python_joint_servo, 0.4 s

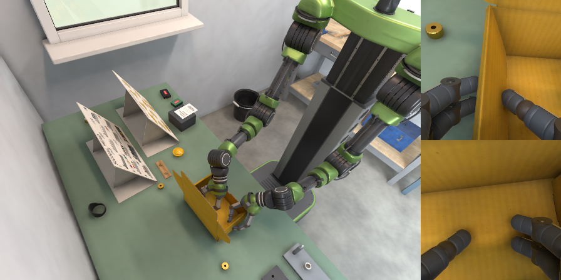R joints -16 25 69 33 -66 89, 694 -12 823, 42 -4 -91, 1 -100 5, 39, tips 0 -28 145, 12 28 146, -12 27 145. L joints -4 3 93 45 -53 63, 656 132 845, 77 4 -64, 4 -100 -1, 19, tips 0 18 144, 12 -18 146, -12 -17 146. Torso joints 620. Base. Camera 1017 339 1829, -42 -49 -76, -81 58 8
right.servo_j([-0.277, 0.444, 1.205, 0.581, -1.146, 1.555])
right.gripper.move(0.039)
right.move_thumb(0.000, -0.028, 0.145)
right.move_index(0.012, 0.028, 0.146)
right.move_middle(-0.012, 0.027, 0.145)
left.servo_j([-0.070, 0.049, 1.627, 0.792, -0.922, 1.096])
left.gripper.move(0.019)
left.move_thumb(0.000, 0.018, 0.144)
left.move_index(0.012, -0.018, 0.146)
left.move_middle(-0.012, -0.017, 0.146)
torso.move(0.620)
base.move(0.000, 0.000, 0.000)

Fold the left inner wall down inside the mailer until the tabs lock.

right.servo_j([-0.275, 0.438, 1.185, 0.595, -1.132, 1.549])
right.gripper.move(0.042)
right.move_thumb(0.000, -0.029, 0.146)
right.move_middle(-0.012, 0.032, 0.149)
left.servo_j([-0.015, 0.046, 1.585, 0.997, -0.906, 0.984])
left.gripper.move(0.002)
left.move_thumb(0.000, 0.005, 0.139)
left.move_index(0.012, -0.007, 0.142)
left.move_middle(-0.012, -0.005, 0.141)
